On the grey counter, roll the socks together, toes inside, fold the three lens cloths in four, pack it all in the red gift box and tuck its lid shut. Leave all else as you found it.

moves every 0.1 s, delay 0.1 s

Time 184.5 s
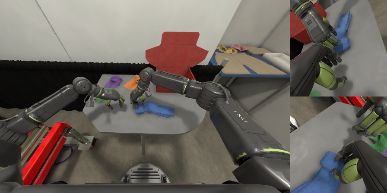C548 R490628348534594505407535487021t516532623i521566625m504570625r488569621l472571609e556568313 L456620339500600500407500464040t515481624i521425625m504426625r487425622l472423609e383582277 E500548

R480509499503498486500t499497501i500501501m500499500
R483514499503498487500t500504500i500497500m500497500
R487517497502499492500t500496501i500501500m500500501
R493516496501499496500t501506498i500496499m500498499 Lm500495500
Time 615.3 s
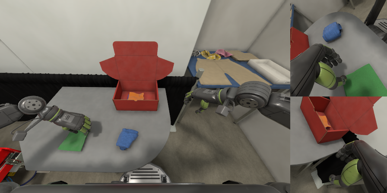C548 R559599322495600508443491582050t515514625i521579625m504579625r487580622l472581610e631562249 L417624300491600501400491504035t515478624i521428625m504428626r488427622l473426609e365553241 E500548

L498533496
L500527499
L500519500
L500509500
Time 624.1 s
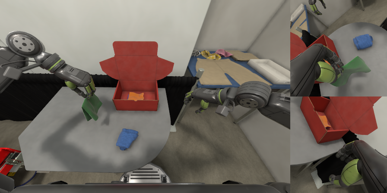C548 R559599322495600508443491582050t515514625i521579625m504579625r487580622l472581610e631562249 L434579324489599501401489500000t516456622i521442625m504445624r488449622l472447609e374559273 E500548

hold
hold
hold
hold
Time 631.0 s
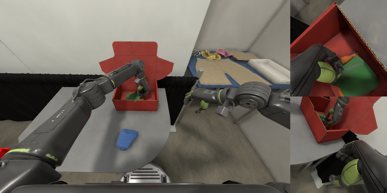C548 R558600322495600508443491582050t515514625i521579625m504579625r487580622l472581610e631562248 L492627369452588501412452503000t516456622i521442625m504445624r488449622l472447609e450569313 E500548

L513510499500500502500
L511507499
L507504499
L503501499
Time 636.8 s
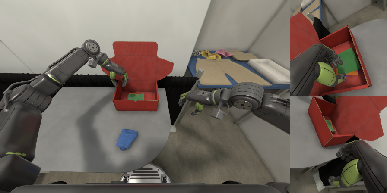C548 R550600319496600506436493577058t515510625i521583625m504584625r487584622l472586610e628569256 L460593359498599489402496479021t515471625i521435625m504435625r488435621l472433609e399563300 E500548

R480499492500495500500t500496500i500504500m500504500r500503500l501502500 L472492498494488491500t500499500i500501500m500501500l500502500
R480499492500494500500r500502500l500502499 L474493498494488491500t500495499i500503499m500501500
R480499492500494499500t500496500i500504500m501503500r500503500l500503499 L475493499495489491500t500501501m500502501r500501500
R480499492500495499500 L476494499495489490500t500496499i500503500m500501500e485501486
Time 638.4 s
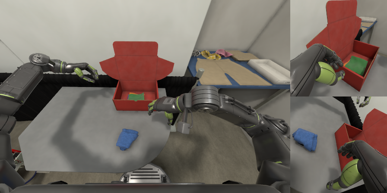C548 R515601307498600503415497553084t514497625i522596626m504596625r487597622l472597606e606585286 L427585362561576478444523420009t515464624i521441625m504440625r488440621l472438609e381569281 E500548

R481501493499495500500t500498500i499502500m500502500r500503500l500502499 L488499505494488491500t500501500m500502500l500501500
R482501493499495500500t500498500 L489499505495488491500t500496499i500503499
R483502493500495500500t500497500i500502500m500503500r500502500l500502499 L490499504495489491500t500503501i500499500m500499500l500501500
R484502493500494500500m500502500 L491500504494489491500t500497499i500502499m500501499e496502492
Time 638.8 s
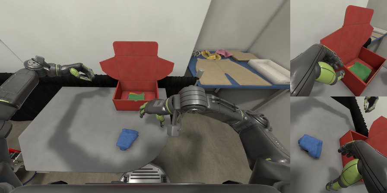C548 R506602304498600502411497546089t515495625i521599626m504599625r487600622l472599605e596587293 L421585365576563485464521409005t515462623i521443625m504442625r488441621l472439609e379571277 E500548

R484502494500494499500t500498500i500502500m500503500r501502500l500502499 L492500505494488491500t500503501i500498501m500499500r500501500l500501500e495501492
R484503494500495499500 L492500506495488491500t500496499i500502500m500502500e496502492
R485504494500495500500t500498500i500502500m500503500r500503500l500502499 L493501506495489491500t500502501i500500501m500501501
R486504494500495500500 L493500506495489491500t500496499i500502499m500501500
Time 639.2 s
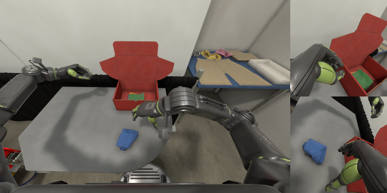C548 R499603302499600501408499539094t515492624i521601625m504601625r488601622l472601604e590588296 L418585368585552492480517403006t515463624i521442625m504441625r488442621l472440609e378572274 E500548

R486504494499495500500t500497499i500502499m500503500r500503500l500502499 L493501507494488491500t500503501i500499500r500501500l500501500
R486504494499495500500 L494501508494488490500t500497499i500502499m500501499
R486505494500494500500t500497499i500503499m500502500r500503500l500502499 L495501508495488490500t500503501i500498501m500499501
R487506495500494500500 L496501508495489491500t500496499i500501500m500501500
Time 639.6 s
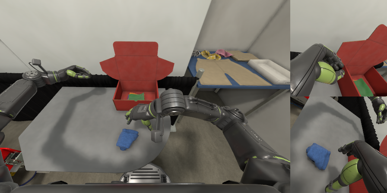C548 R492606300500600500405499531096t515490624i521600626m504605626r488605622l472603603e583590299 L415586373593538505502509400003t515461623i521444625m504443625r488443621l472440609e376574270 E500548

R488505495500495500500i500505499m500502500 L496501508494489492500t501490496i499505498m500503499
R491504496500496500500i500503499m500501500 L498501506495491493500t502482493i499509496m500505497
R494503497500497500500 L499501504497494495500t500501500i500501500m500501500
L500500501499497498500t500503502i500499501m500499501
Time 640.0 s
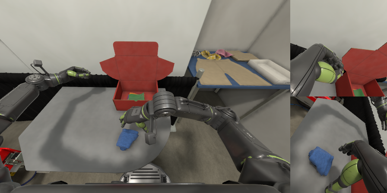C548 R487608299500600500403500525096t515488623i521605625m504606626r487607622l472604602e579591300 L413586376595528515515501401000t515455621i520446624m504445624r488443621l472441609e376575269 E500548

Lt500505502
L501498499t500499500i500502499
L501498499500500500500t500504501i500499500
hold
Li500498501
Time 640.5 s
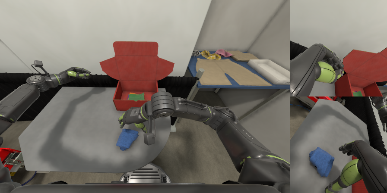C548 R486608298500600500403500524096t515488623i521606624m504606626r487607622l472604602e579591300 L413586377595526517518499402000t515460623i521445624m504444625r488443621l472441609e376575269 E500548

L502499499
L503499499
hold
L502498499
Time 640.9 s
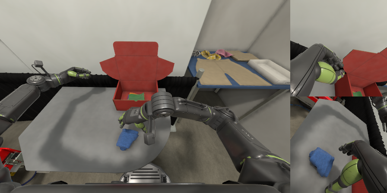C548 R486608298500600500403500524096t515488623i521606624m504606626r487607622l472604602e579591300 L413586377595526517518500402003t515462624i521443625m504444625r488443621l472441609e376575269 E500548

hold
hold
R496502498500501500500
R491506498500503500500
R487510497500504500500
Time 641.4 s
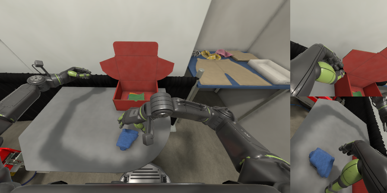C548 R485609298500600500403500525096t515488623i521606624m504606626r487607622l472604602e578592300 L413586377595526517518500402003t515462624i521443625m504444625r488443621l472441609e376575269 E500548

R485512496500505500500
R486514497500505500500
R488515497500504500500
R489516497
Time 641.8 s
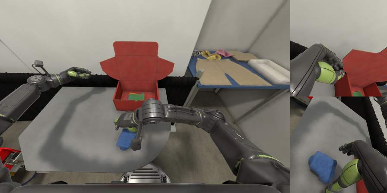C548 R478616297501600500405501532096t515488623i521606624m504606626r487607622l472604602e571596299 L414586377595526517518499402003t515462624i521443625m504444625r488443621l472441609e376575269 E500548

R491517497501502500500
R493518497
R495518498
R497520498
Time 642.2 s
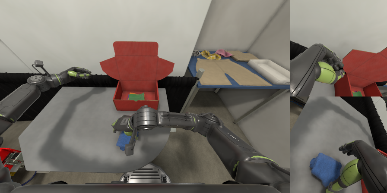C548 R475623297501600500406501534096t515488623i521606624m504606626r487607622l472604602e569600297 L414586377595526517518500402003t515462624i521443625m504444625r488443621l472441609e376575269 E500548

R498520499
R499521499
R500520499
R501520499
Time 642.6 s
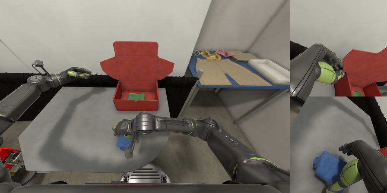C548 R474634296501600500406501534096t515488623i521606624m504606626r487607622l472604602e570605293 L414586377595526517518500402003t515462624i521443625m504444625r488443621l472441609e376575269 E500548

R501519499
R500515499
R501511499
R501505499
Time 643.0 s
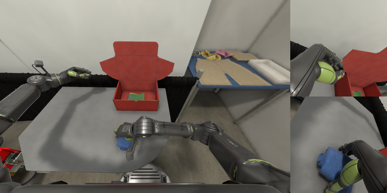C548 R474641296501600500406500534096t515488623i521606624m504606626r487607622l472604602e571607290 L414586377595526517518500402003t515462624i521443625m504444625r488443621l472441609e376575269 E500548

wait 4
Rt500503501i500498501m500497500r500497500l500498501
hold
Rt500505501i500496501m500496500r500496500l500497502
Rt500505501i500498501m500501500r500495500l500496502
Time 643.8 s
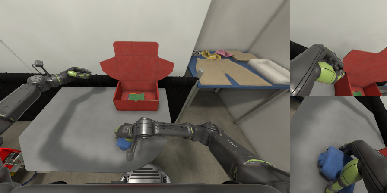C548 R474641296501600500406500534096t515490624i521604625m504604626r487604622l472602603e571607290 L414586377595526517518500402003t515462624i521443625m504444625r488443621l472441609e376575269 E500548

Rt500509502i500496501m500499500r500495500
Rt501500500i500499500m500498500r500499500l500499500
Rt500501500i500496500m500496500r500498500l500501500
Rm500496500l500500501
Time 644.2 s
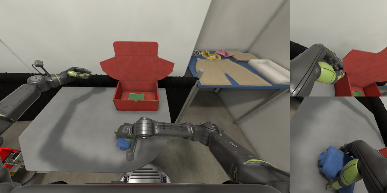C548 R474641296501600500406500534090t515496625i521600626m504602626r487600622l472599605e571607290 L414586377595526517518500402003t515462624i521443625m504444625r488443621l472441609e376575269 E500548

Rt500502500i500499500m500500499r500496500l500497502
Rt500507501i500498501m500499500r500496500l500496502
Rt500512501i500495501m500498500l500497501
Rt500511501i500494501
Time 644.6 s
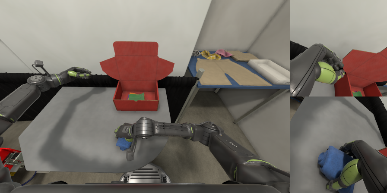C548 R474641296501600500406500534085t515499625i521597626m504600625r488596622l472596606e571607290 L414586377595526517518500402003t515462624i521443625m504444625r488443621l472441609e376575269 E500548

Rm500497500r500499500
Rt500505500i500497500m500497500r500497500l500499501
Ri500497500m500497500
Rt500503499r500497500l500498501
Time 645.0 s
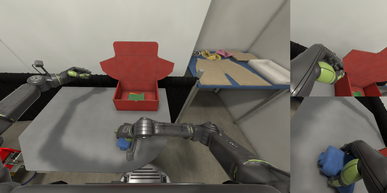C548 R474641296501600500406500534071t515508626i521592627m504597625r488594622l472595607e571607290 L414586377595526517518500402003t515462624i521443625m504444625r488443621l472441609e376575269 E500548

Rt500503499i500497499m500497500r500497500l500497501
Rt500504499i500497499m500497500r500497500l500497501
Rt500505499i500495499m500495500r500495500l500496501
Rt500507499i500494500m500493500r500493500l500494501
Rt500507499i500493500m500493500r500493500l500493501
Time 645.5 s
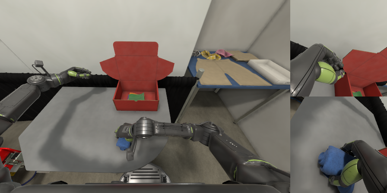C548 R474641296501600500406500534059t515514625i521586626m504591625r488588622l472590609e571607290 L414586377595526517518500402003t515462624i521443625m504444625r488443621l472441609e376575269 E500548

Rt500507499i500493499m500493499r500493500l500493500
Rt500506499i500493499m500494499r500493500l500494500
Rm500494500r500493500l500494500
Rt500504500i500495500m500495500r500494500l500495500
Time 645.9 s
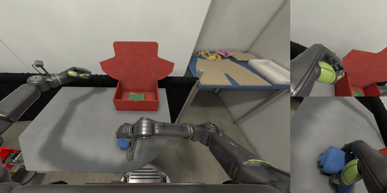C548 R474641296501600500406500534046t515521624i521579625m504583625r488581622l472582609e571607290 L414586377595526517518500402003t515462624i521443625m504444625r488443621l472441609e376575269 E500548

Rm500496500r500495500l500495500
Rt500501500m500497500r500496500l500496500
Rm500497500r500496500l500496500
Rt500499500
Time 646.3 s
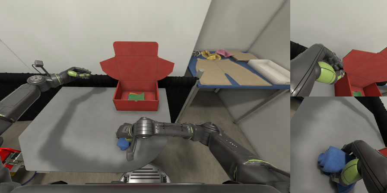C548 R474641296501600500406500534038t515523624i521575625m504578625r488574622l472575609e571607290 L414586377595526517518500402003t515462624i521443625m504444625r488443621l472441609e376575269 E500548

hold
Rt500499500
Rr500499500l500499500
hold
Rt500499500
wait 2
Ri500501500r500501500l500501500
Rt500499501i500500501m500498501r500504500l500504500
Rt500503500i500499500m500500501r500500499l501500500
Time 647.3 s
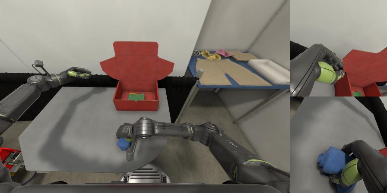C548 R474641296501600500406500534041t515520624i521575625m504576625r488571622l472573609e571607290 L414586377595526517518500402003t515462624i521443625m504444625r488443621l472441609e376575269 E500548

Rt501508500i500496500m500499500r500499500
Rt501511498i500494499m500498499r500496500l500497500
Rm500497499l500498500
Rt500508498i500495499m500496499r500497500l500497500
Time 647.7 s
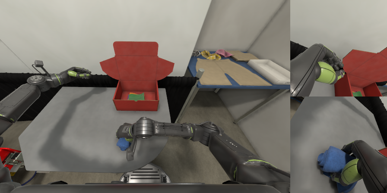C548 R474641296501600500406500534031t516527623i521571625m504575625r488571622l473573609e571607290 L414586377595526517518500402003t515462624i521443625m504444625r488443621l472441609e376575269 E500548

Rt500505499i500496499m500497500
Rt500505499i500496499r500498500l500498500
Rt500505500i500496500m500498500r500498500l500498500
Rr500498500
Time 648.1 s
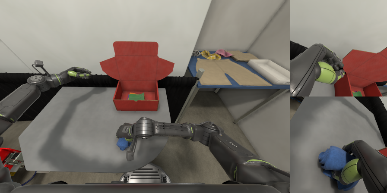C548 R474641296501600500406500534024t516531622i521568624m504571625r488568622l473570609e571607290 L414586377595526517518500402003t515462624i521443625m504444625r488443621l472441609e376575269 E500548

Rt500503500m500498500r500498500l500498500
Rt500501500m500498500r500497500l500497500
Rt499500500r500497500
Rt500499500i500499500r500497500
Rt500499500l500499500
Rt500499500l500499500
Rt500499500i500499500r500500499l500501500
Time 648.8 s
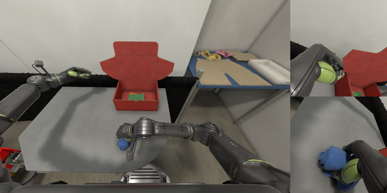C548 R474641296501600500406500534025t516528624i521567625m504569625r488564621l472566609e571607290 L414586377595526517518500402003t515462624i521443625m504444625r488443621l472441609e376575269 E500548

Rt499499501i500498501m500497501r500502500l500502500
Rt500501500i500499500m500501500r500499500l500499500
Rt500506499i500497499m500499500
Rt501513497i500493498m500497499r500496500l500497500
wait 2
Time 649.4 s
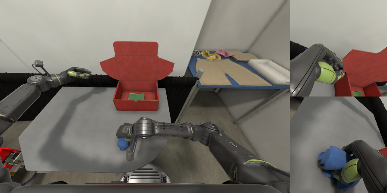C548 R474641296501600500406500534016t516534623i521564625m504566625r488563622l472565609e571607290 L414586377595526517518500402003t515462624i521443625m504444625r488443621l472441609e376575269 E500548

Rl500499500
R501498499t500504499i500497499l500499500
R501497499t500502500i500498500r500498500
R501496500t499501500i500499500m500500501l500499500
R501495499t499500500
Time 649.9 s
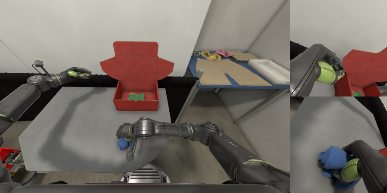C548 R474640296501600500406500534017t516533623i521564625m504566624r487562622l472564609e571607290 L414586377595526517518500402003t515462624i521443625m504444625r488443621l472441609e376575269 E500548

R501493499l500499500
R500492499t499500500
R500490499i500499500
R501489499
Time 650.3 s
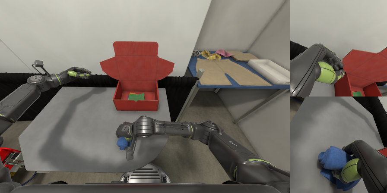C548 R474638296501600500406501534019t515532624i521564625m504566626r487561622l472563609e571606291 L414586377595526517518500402003t515462624i521443625m504444625r488443621l472441609e376575269 E500548

R501488499t500501500
R501487499r500499500l500499500
R501487499
R501488499t500501500
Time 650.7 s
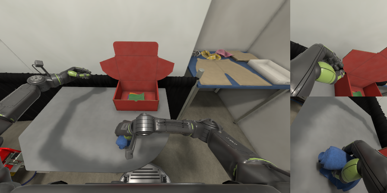C548 R474633296501600500406500534019t515531624i521564625m504566626r487561622l472562609e570605293 L414586377595526517518500402003t515462624i521443625m504444625r488443621l472441609e376575269 E500548

R500489499
R501489499r500499499
R501490499
R501491499
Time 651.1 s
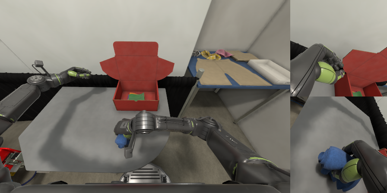C548 R474628296501600500406500534020t515531624i521564625m504566626r487560622l472562609e568603295 L414586377595526517518500402003t515462624i521443625m504444625r488443621l472441609e376575269 E500548

R501493499
R501494499
hold
hold
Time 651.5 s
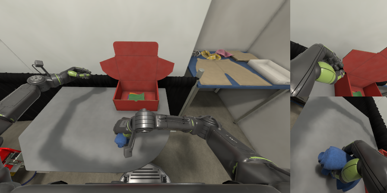C548 R474626296501600500406500534020t515531624i521564625m504566626r487560621l472562609e568602296 L414586377595526517518500402003t515462624i521443625m504444625r488443621l472441609e376575269 E500548

hold
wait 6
R501489500
R502478501500499501500t500501500r500502500l501502500
R502469503t500505499i500498500m500498500r500499500l501500500
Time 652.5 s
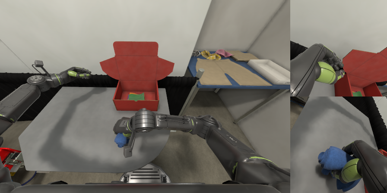C548 R474624296501600500406501534020t515531624i521564625m504566626r487560621l472562609e568601296 L414586377595526517518500402003t515462624i521443625m504444625r488443621l472441609e376575269 E500548

R503465505499498500500t500509498i500495499m500497499
R504466506499498500500t501512496i500494498m500496498l500498500
R505470509500498500500t500511497i500494498m500497499r500498500e499480513
R506472515500497500500
